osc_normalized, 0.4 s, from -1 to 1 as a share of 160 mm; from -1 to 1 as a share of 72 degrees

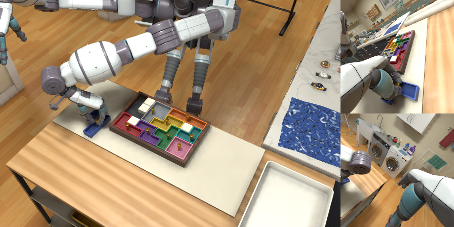R 714 -529 316, 0 0 -100, 100 0 0, 119, tips 21 -14 152, 30 130 154, 6 130 155. L 764 -213 57, 0 0 -100, 43 -90 0, 5, tips 22 -46 153, 34 -73 154, 9 -70 154. Base. Camera 1501 301 1092, -63 -16 -76, -27 96 2

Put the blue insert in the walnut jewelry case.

[0.000, 0.000, 0.000, 0.000, 0.000, 0.000, -1.00, 0.000, 0.000, 0.000, 0.000, 0.000, 0.000, 0.000, 0.000, 0.000, -0.021, 0.020, 0.282, -0.001, 0.001, -0.052, 1.00, 0.000, 0.000, 0.000, 0.000, 0.000, 0.000, 0.000, 0.000, 0.000, 0.000, 0.000, 0.000]
